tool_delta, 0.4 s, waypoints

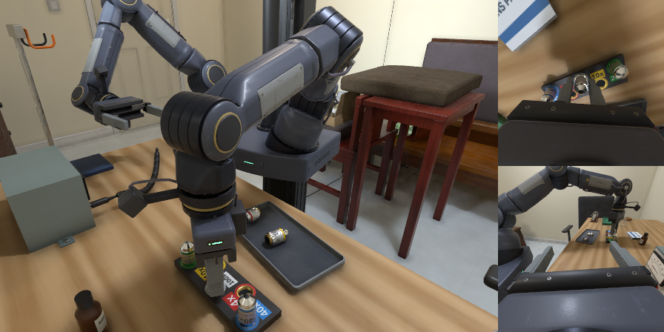R -247 221 695, 83 7 -56, -55 -7 -83, 110. L -53 333 319, 0 100 0, -24 0 97, 29. Camera 370, -1 45 89, 100 1 0

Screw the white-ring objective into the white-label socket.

R500500500 L500501500500500486488
